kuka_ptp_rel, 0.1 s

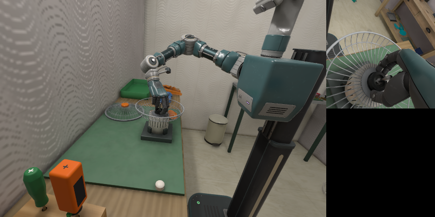R joints 109 38 -120 98 -37 64 92, 450 -53 150, 0 1 -100, -58 81 0, 41, tips 14 18 125, 24 74 125, 6 74 125, -10 43 56, -22 42 51. Torso joints 683. Base. Camera 420 621 464, 2 -91 -42, -99 -6 8

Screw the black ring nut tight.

PTP_REL {A1 -1.08, A2 -3.35, A3 1.21, A4 -2.85, A5 -1.23, A6 6.86, A7 -7.61}
GRIP(47.8)
SET_middle({middle_x 0.0, middle_y -1.2, middle_z 0.1})
SET_ring({ring_x 0.0, ring_y 1.0, ring_z 0.0})
